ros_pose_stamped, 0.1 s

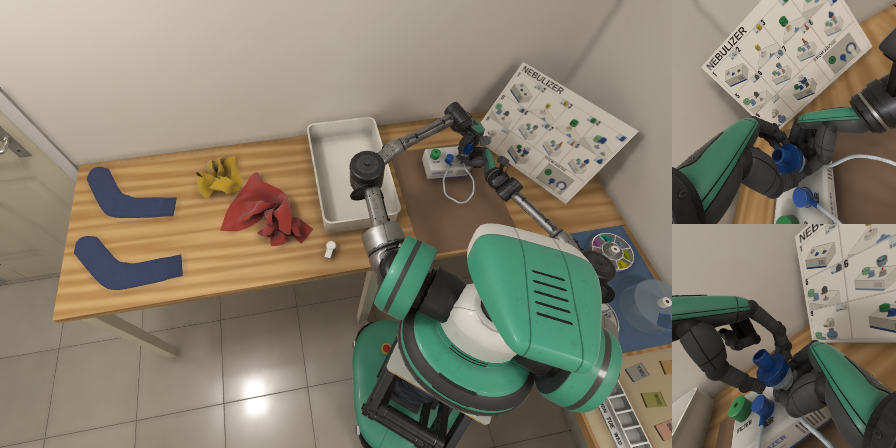R 653 216 945, 3 93 -37, 100 -4 0, 3, tips 16 35 122, 16 61 124, 6 45 63, -10 42 56, -22 42 51. L 654 211 987, 0 0 -100, -90 43 0, 37, tips 19 -21 125, 24 -74 126, 6 -72 125, -10 -43 56, -22 -42 51. Base. Camera -311 203 1997, 42 22 -88, 48 -88 1
right_pose: {position: {x: 0.6531, y: 0.2155, z: 0.9447}, orientation: {x: -0.597, y: -0.573, z: -0.404, w: 0.390}}
right_gripper: {position: 0.0031}
right_thumb: {thumb_x: 0.0162, thumb_y: 0.0348, thumb_z: 0.1224}
right_index: {index_x: 0.0156, index_y: 0.0609, index_z: 0.1238}
right_middle: {middle_x: 0.0065, middle_y: 0.0448, middle_z: 0.0631}
right_ring: {ring_x: -0.0104, ring_y: 0.0419, ring_z: 0.0563}
right_little: {little_x: -0.0218, little_y: 0.0417, little_z: 0.0510}
left_pose: {position: {x: 0.6542, y: 0.2114, z: 0.9873}, orientation: {x: -0.532, y: 0.847, z: 0.000, w: 0.001}}
left_gripper: {position: 0.0375}
left_thumb: {thumb_x: 0.0188, thumb_y: -0.0206, thumb_z: 0.1245}
left_index: {index_x: 0.0239, index_y: -0.0738, index_z: 0.1255}
left_middle: {middle_x: 0.0059, middle_y: -0.0724, middle_z: 0.1248}
left_ring: {ring_x: -0.0100, ring_y: -0.0430, ring_z: 0.0559}
left_little: {little_x: -0.0218, little_y: -0.0416, little_z: 0.0506}
base: {forward: 0.0000, left: 0.0000, turn_left: 0.000}

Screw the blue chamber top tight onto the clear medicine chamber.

right_pose: {position: {x: 0.6531, y: 0.2153, z: 0.9475}, orientation: {x: -0.594, y: -0.575, z: -0.405, w: 0.391}}
right_gripper: {position: 0.0000}
right_thumb: {thumb_x: 0.0190, thumb_y: 0.0680, thumb_z: 0.1064}
right_index: {index_x: 0.0234, index_y: 0.0254, index_z: 0.1037}
right_middle: {middle_x: 0.0065, middle_y: 0.0449, middle_z: 0.0631}
right_ring: {ring_x: -0.0104, ring_y: 0.0429, ring_z: 0.0553}
right_little: {little_x: -0.0213, little_y: 0.0412, little_z: 0.0516}
left_pose: {position: {x: 0.6522, y: 0.2119, z: 0.9838}, orientation: {x: -0.490, y: 0.872, z: 0.005, w: -0.002}}
left_gripper: {position: 0.0220}
left_thumb: {thumb_x: 0.0127, thumb_y: -0.0506, thumb_z: 0.1143}
left_index: {index_x: 0.0213, index_y: -0.0555, index_z: 0.1211}
left_middle: {middle_x: 0.0057, middle_y: -0.0576, middle_z: 0.1199}
left_ring: {ring_x: -0.0102, ring_y: -0.0433, ring_z: 0.0558}
left_little: {little_x: -0.0214, little_y: -0.0416, little_z: 0.0505}
